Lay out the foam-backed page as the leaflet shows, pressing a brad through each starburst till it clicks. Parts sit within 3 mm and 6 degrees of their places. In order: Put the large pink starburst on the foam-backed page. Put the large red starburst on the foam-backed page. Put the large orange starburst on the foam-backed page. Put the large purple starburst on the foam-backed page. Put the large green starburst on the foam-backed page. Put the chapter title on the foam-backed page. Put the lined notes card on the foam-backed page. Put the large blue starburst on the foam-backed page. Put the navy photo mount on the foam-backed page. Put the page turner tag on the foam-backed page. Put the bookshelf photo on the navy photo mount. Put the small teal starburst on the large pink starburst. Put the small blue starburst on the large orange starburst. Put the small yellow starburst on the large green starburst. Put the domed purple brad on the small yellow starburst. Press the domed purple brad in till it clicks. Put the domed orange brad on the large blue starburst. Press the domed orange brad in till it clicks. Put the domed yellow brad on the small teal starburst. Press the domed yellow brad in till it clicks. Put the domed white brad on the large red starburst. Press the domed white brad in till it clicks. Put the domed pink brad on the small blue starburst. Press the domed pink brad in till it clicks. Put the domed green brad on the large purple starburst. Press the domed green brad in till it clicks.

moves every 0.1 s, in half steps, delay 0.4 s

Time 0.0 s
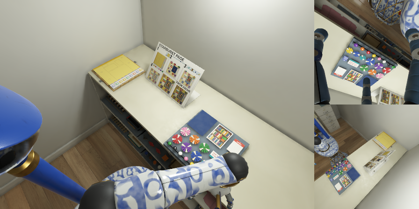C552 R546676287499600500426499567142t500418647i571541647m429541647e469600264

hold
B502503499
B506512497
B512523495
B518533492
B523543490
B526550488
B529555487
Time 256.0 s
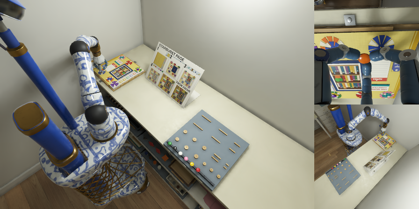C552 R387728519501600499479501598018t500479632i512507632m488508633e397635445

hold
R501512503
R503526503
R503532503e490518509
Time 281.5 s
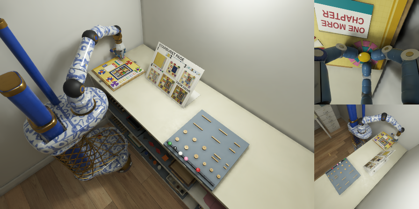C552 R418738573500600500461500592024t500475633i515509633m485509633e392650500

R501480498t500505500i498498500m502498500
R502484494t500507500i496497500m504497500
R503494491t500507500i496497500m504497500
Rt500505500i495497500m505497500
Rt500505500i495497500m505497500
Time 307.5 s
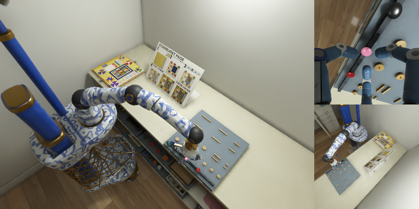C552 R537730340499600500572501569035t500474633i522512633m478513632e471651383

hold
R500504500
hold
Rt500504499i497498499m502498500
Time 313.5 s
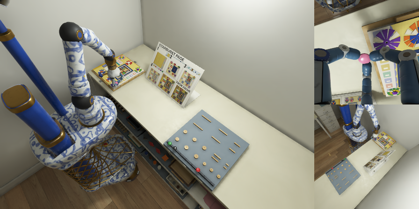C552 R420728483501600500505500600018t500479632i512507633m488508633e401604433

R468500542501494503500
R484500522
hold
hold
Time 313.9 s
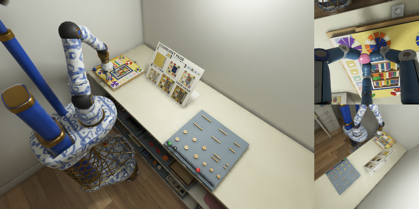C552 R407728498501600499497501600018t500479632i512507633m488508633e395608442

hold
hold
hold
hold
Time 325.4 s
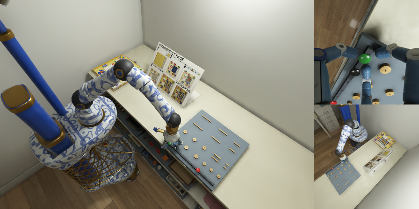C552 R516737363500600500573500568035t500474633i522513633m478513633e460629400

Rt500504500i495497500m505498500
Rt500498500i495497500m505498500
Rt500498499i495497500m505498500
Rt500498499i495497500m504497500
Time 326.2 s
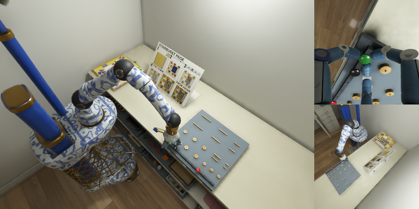C552 R516737363500600500573500568021t500478633i514508633m486509633e460629400

Rm503498498
hold
hold
R500494500
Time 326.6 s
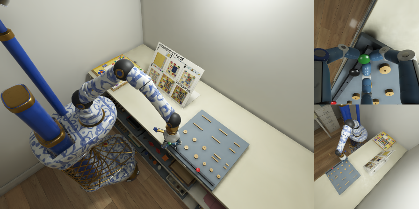C552 R516737363500600500573500568018t500478633i512507633m487508633e460629400

R500488500e498498506
R500482500e495496507
R497476501e494492506
R490468509502498501500
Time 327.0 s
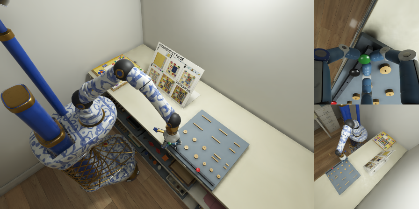C552 R516737363500600500573500568018t500479633i512508633m487508633e460629400

R480466525502496501500
R460474551500490500500
R440490576499484502500
R431498590499482502500
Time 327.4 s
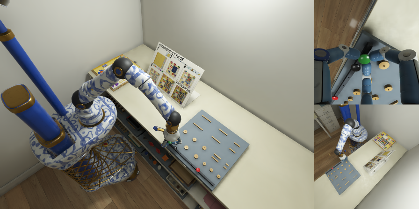C552 R516732363500600500573500568018t500479633i512507632m487508633e459627401

R429498591499482502500
R429498591499482502500
R429498591501482503500
R429500591502482501500i499498500
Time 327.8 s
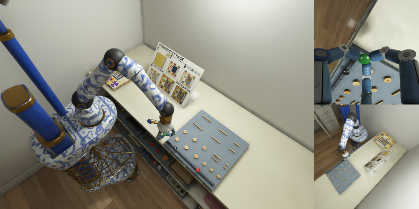C552 R508728373500600500568500573018t500479633i512507632m487508633e451619406

R429500591502482501500
R429498591501482503500
R431498592501482503500
R434500593499482502500
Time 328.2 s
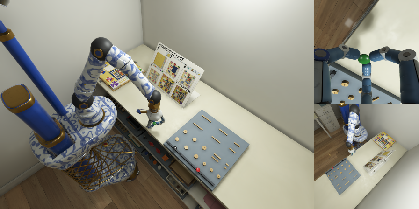C552 R493728392500600500558500581018t500479633i512507632m487508633e438610413

R440500595500482500500
R443500598502482501500t500503498i497499498m502498498
R445498599501484503500
R447498600501484503500
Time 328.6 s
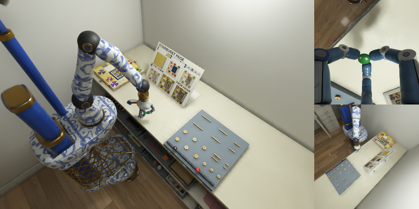C552 R477728414500600500546500589018t500479633i513507633m487508633e425605416

R443500598502482501500
R438500595504482501500
R431500592504482501500
R426500588502482501500e470500523
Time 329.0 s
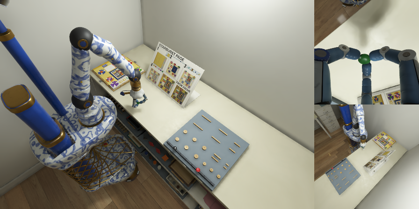C552 R464729435500600499535501594018t500479632i512507633m487508632e417603419

R421500582501482503500
R416500578501482503500
R415500576502482501500
R416498578502482501500
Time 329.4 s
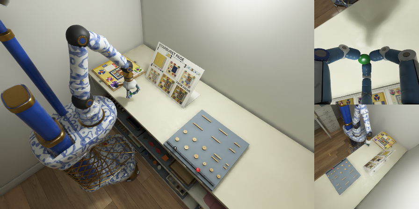C552 R451729455500600500522500598018t500479632i512507633m487508632e411602424

R420498580501484503500
R429500579501484503500
R439500574501486503500
R453502560501488503500
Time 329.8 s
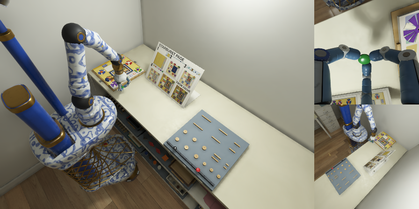C552 R433729471501600499509501600018t500479632i512507633m487508632e405603429

R468502542502492501500
R483500524
R495498509502498501500
hold
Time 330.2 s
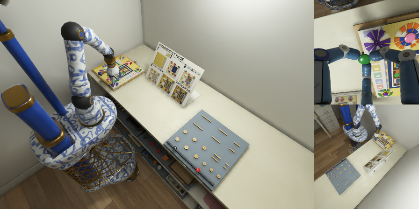C552 R418729487500600499498501600018t500479632i512507633m487508632e401605436

hold
R499514497502500501500
R498528495
R498532495
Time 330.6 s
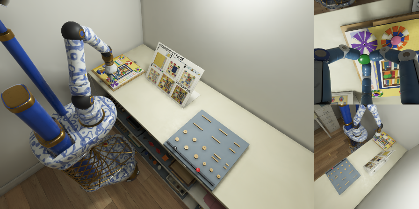C552 R415729492500600500495500600018t500479632i512507633m487508632e400606439

R497528497
R499522497
R500516500
R500510500
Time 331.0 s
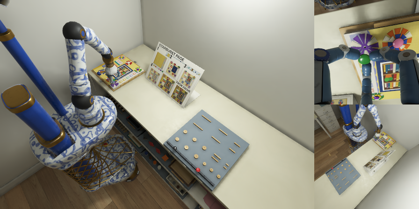C552 R415733491499600501495499600018t500479632i512507633m487508632e401607440

hold
hold
hold
R500500500
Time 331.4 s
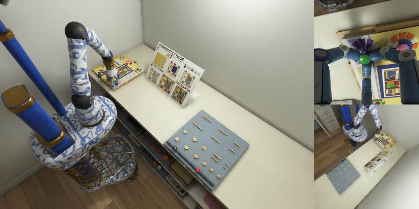C552 R415737491500600500495499600018t500479632i512507633m487508632e401609444

R500502500
R498504499
hold
R500502500
R500502500
R500504500
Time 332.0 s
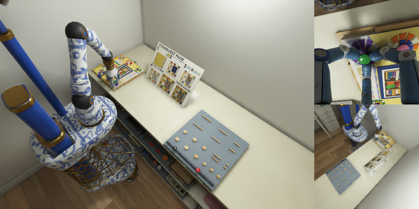C552 R415737491500600501495499600018t500479632i512507633m487508632e401609444

hold
R500504500
hold
R500500500
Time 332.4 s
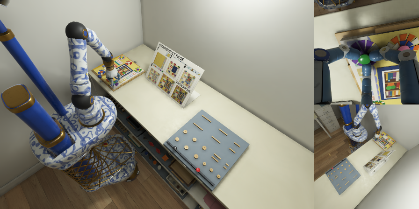C552 R414738491500600501495499600018t500479632i512507633m487508632e401609445

hold
hold
hold
hold
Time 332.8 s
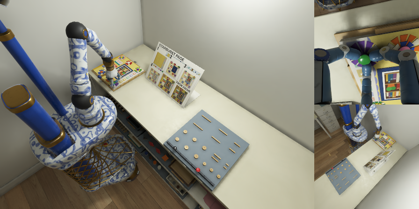C552 R414739491500600501495499600017t500479632i512507633m487508632e401610445

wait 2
R501498498
hold
R500498500
hold
R502498501
R502498501497500501500
R502500501
hold
R500502500
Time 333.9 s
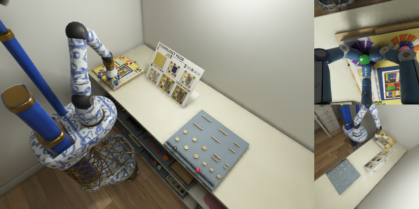C552 R414738491500600501495499600017t500479632i512507633m487508632e401610445

R500502500
R500502500
R500502500
R500502500
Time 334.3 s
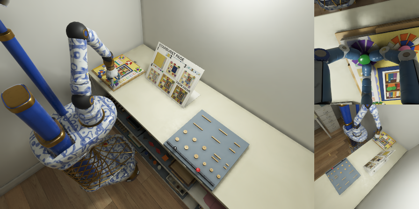C552 R415738491499600499495500600017t500479632i512507633m487508632e402610445

hold
hold
Rt500502499i499499499m502499499
Rt500501500i499500500m501499500
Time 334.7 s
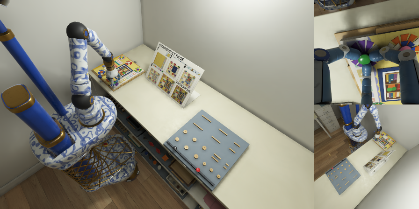C552 R415739491499600500495500600017t500479632i512507633m487508632e402610446

Rt500499500i501500500m499500500
Ri501500500m499500500
Rt500498500i502501500m498501500
Rt500498500i502501500m498501500
Rt500497500i503502500m497501500
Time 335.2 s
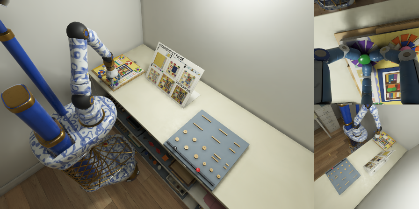C552 R415739491499600500495500600018t500479632i512508633m487508633e402610446

Rt500499500i504503500m496502500
Rt500501500i505503500
Rt500503500
Rt500502500i502501500
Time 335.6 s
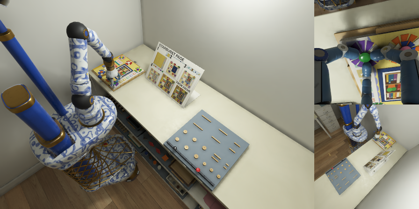C552 R415739491499600500495500600023t500476632i514508633m485509633e402610446

R501494498
R501484498t500502500i499499499m501499500
R501484496501500498500t500505500i495497499m504497500
R502492494
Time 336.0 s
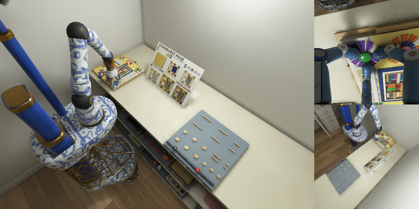C552 R415739491499600500495500600028t500477632i518511633m482511633e402610446

R502498494503500499500t500504500i496497500m505498500
Rt500504500i496497500m505498500
R501504498i496498500m505498500
R500508500t500504500i496498500m505497500
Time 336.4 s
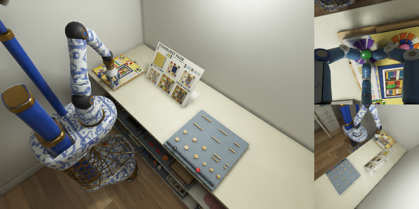C552 R415737490500600500495500600023t500481632i517510632m483509633e401609444

R500512500t500504500i496498500m505497500
R500512500t500504500i496497500m505497500
R500512500t500504500i496498500m504497500
R501516498t500504500m505498500
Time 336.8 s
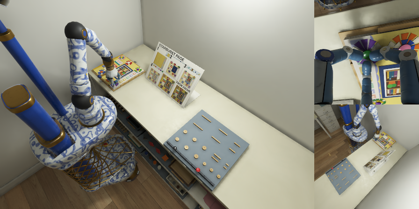C552 R415737490500600501495499600012t500485632i512507632m489507633e401609443

R499518497t500505500i495498500m505498500
hold
hold
Rt500505500
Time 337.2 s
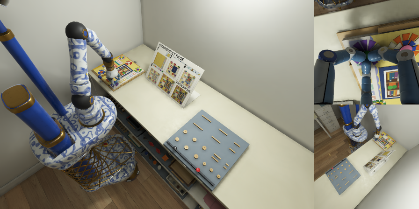C552 R415738490500600501495499600006t500489632i510505633m491505633e402609445

hold
R500514500
R500510500t500501499i498499499m502499499
R500502500t500503498i496497497m505497497
R500492500i495497497
R498468499
R499444502i498499499
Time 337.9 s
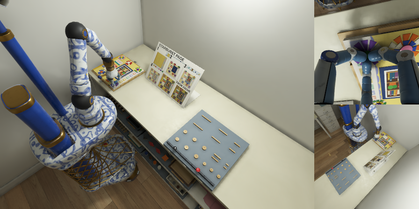C552 R415738490500600501495499600005t500491634i510506634m491506634e402609444

R491426512t500493506i505503506m496502505
R482410525498500499500t500465518i531518518m470517518
R473400535t500442518i555532516m444532516
R470398540t500440507i556532507m443533507
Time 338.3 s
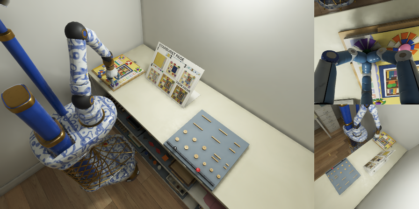C552 R415735490500600501495499600000t500493632i507504632m493504633e401608442

R470404540497500501500t500458497m461523497
R471412538t500478495i517510496
R476428532i506504498
R484446522m498501499
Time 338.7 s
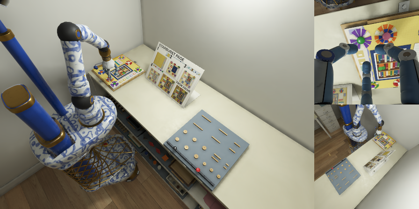C552 R412717494500600501495499600060t500461650i533519649m468518650e398603432

R491470514
hold
R499500502498500499500
R500500500
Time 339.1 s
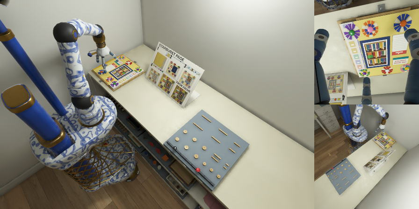C552 R406700501500600500495500600142t500420647i570540647m430541647e397602428

hold
hold
hold
hold
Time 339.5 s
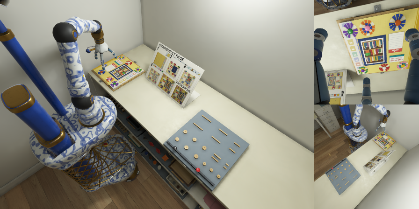C552 R405695503500600499495501600142t500418647i571541647m429541647e396602428

hold
R499500502
hold
hold
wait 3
